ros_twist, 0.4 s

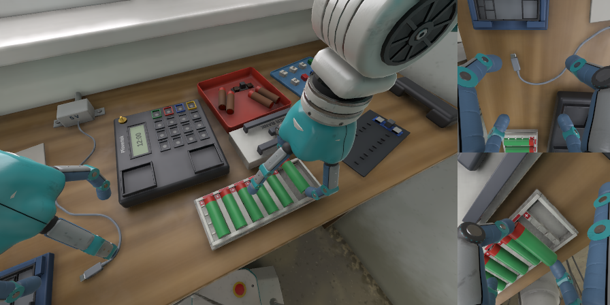R 299 -133 46, 0 0 -100, -95 -30 0, 59, tips 0 -36 123, 85 0 118, 0 37 123, -76 0 121. L 233 165 74, 0 1 -100, 46 89 1, 91, tips 0 52 123, 52 0 123, 0 -52 123, -52 0 123. Base. Head -7 53. Camera 149 -9 312, 59 -7 -80, -12 -99 0

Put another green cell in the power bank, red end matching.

right_twist: {linear: {x: -0.004, y: -0.001, z: -0.006}, angular: {x: 0.00, y: 0.00, z: 0.03}}
right_gripper: {position: 0.044}
right_thumb: {thumb_x: 0.000, thumb_y: 0.000, thumb_z: 0.000}
right_index: {index_x: 0.000, index_y: 0.000, index_z: 0.000}
right_middle: {middle_x: 0.000, middle_y: 0.000, middle_z: 0.000}
right_ring: {ring_x: 0.000, ring_y: 0.000, ring_z: 0.000}
left_twist: {linear: {x: 0.000, y: 0.000, z: 0.000}, angular: {x: 0.00, y: 0.00, z: 0.00}}
left_gripper: {position: 0.091}
left_thumb: {thumb_x: 0.000, thumb_y: 0.000, thumb_z: 0.000}
left_index: {index_x: 0.000, index_y: 0.000, index_z: 0.000}
left_middle: {middle_x: 0.000, middle_y: 0.000, middle_z: 0.000}
left_ring: {ring_x: 0.000, ring_y: 0.000, ring_z: 0.000}
cmd_vel: {linear: {x: 0.000, y: 0.000}, angular: {z: 0.000}}
head: {pan: 0.00, tilt: 0.00}
